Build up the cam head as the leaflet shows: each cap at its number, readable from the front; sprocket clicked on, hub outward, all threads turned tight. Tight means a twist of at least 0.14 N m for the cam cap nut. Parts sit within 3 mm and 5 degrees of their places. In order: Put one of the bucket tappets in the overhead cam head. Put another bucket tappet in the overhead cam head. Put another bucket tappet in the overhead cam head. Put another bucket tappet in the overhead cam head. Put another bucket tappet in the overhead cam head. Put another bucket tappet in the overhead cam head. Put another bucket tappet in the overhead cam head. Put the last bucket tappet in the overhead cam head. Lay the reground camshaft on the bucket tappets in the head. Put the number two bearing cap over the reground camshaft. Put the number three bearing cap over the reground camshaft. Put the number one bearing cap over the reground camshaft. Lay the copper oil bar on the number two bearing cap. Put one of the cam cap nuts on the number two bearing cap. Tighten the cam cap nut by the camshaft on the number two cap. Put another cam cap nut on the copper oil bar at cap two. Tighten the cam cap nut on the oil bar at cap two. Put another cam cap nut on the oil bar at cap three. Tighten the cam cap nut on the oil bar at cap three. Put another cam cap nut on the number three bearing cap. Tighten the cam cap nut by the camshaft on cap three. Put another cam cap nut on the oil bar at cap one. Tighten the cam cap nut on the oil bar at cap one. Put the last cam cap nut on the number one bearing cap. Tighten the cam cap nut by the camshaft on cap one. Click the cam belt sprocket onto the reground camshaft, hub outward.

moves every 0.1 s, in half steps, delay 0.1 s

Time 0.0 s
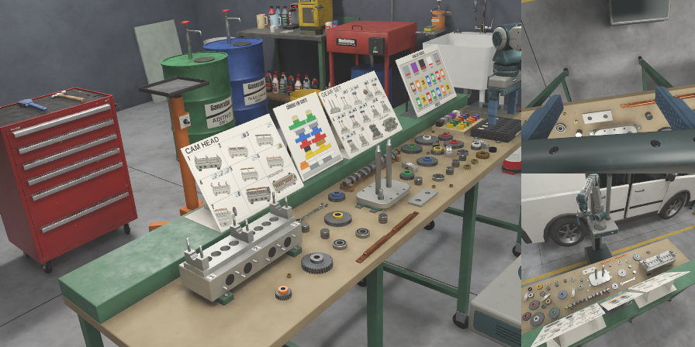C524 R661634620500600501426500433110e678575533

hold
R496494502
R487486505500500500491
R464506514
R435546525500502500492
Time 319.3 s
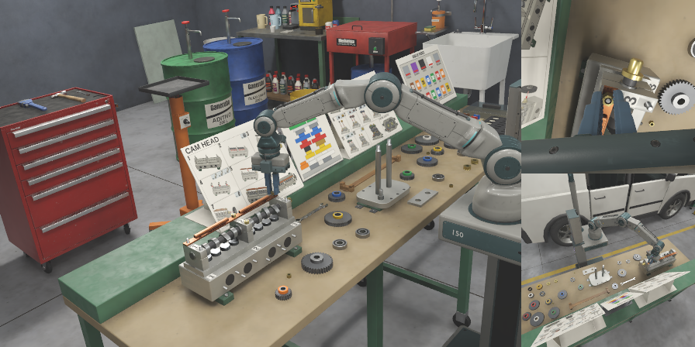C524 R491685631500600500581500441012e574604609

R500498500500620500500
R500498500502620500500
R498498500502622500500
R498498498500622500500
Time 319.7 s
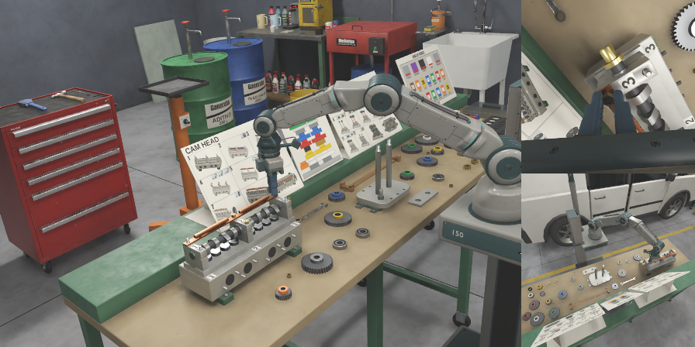C524 R492685631500600500507500400012e572604604

R498498498500620500500
R498498498500620500500
R498498500500622500500
R498498500500622500500
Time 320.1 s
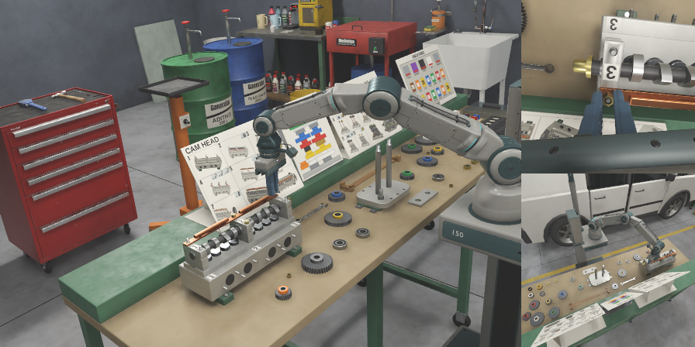C524 R492685631500600500428500430012e571605600

R498498498502620500500
R498498498502620500500
R498498498500620500500
R498498498500620500500
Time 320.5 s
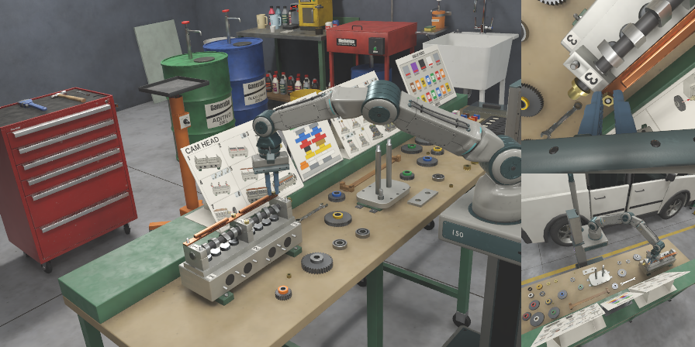C524 R492685631500600500401500510012e569607595

R498498498500622500500
R498498498500622500500e491516475
R500498498500608500500
R500498496500584500500
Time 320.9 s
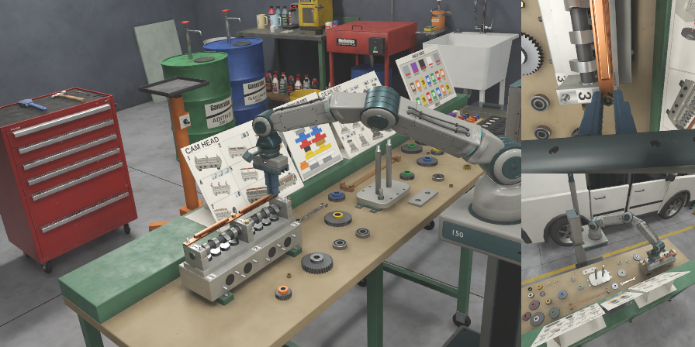C524 R491685631500600500441500581012e568610591

R500498496500554500510
R500498496500524500508
hold
hold
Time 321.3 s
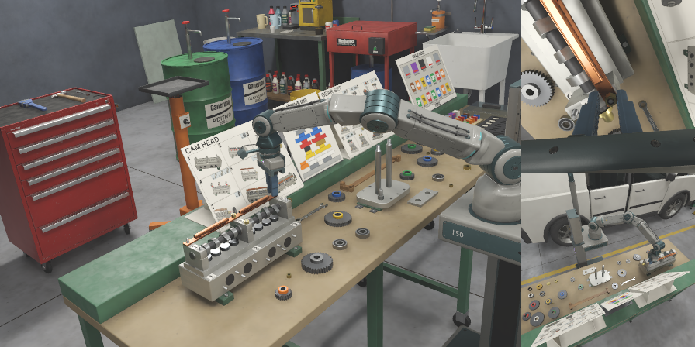C524 R491685630500600500463500593020e568610589

R500500502500486500500
R500500502500464500500
R500500502500434500500
R502500502500404500500
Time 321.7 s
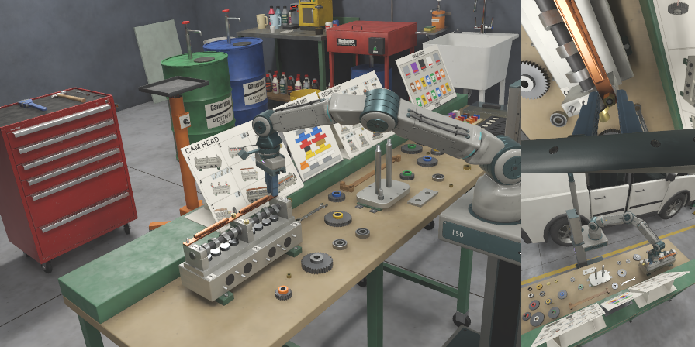C524 R491685631500600500441500581020e568610591

R502500500500386500500
R500500500500380500500
R500500500500380500500
R500498502500380500500
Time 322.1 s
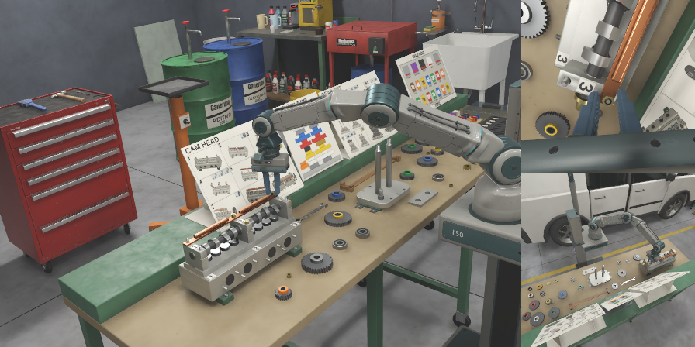C524 R491685631500600500400500510020e569607595

R502500500500378500500
R500500498500378500500
R500500498498378500500
R500500500498380500500
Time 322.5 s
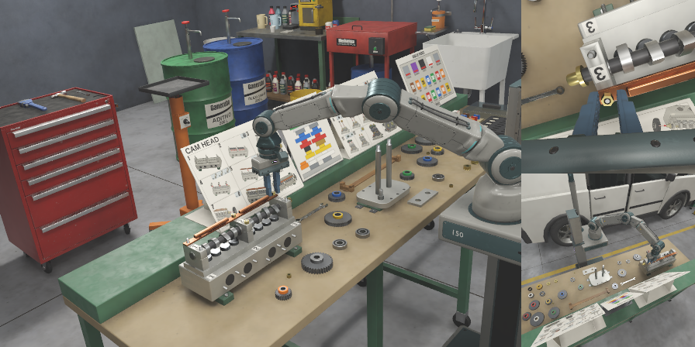C524 R491685630500600500429500430020e571605599

R500500502500380500500
R500500500500380500500
R502498500500378500500
R500498500500378500500
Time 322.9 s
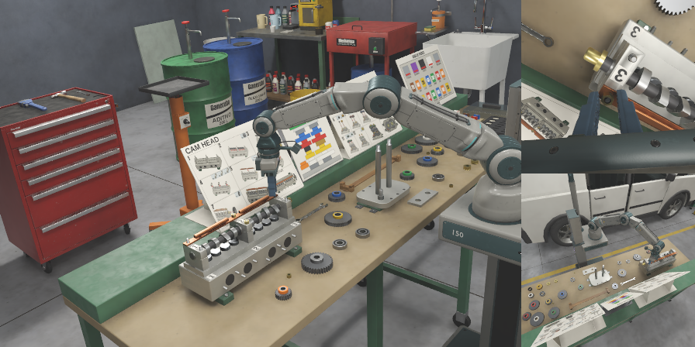C524 R491685630500600500508500400020e572604604

R500500502500380500500
R500502500498380500500
R502500500498378500500
R502498500500378500500
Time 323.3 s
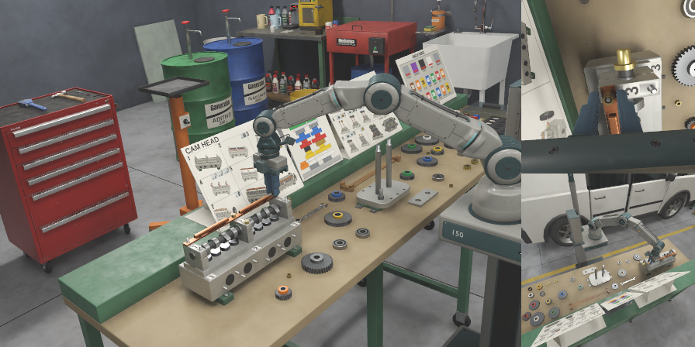C524 R491685631500600500582500442020e574604609

R500500500500380500500
R500502500500380500500
R500502502500380500500
R502498502500380500500
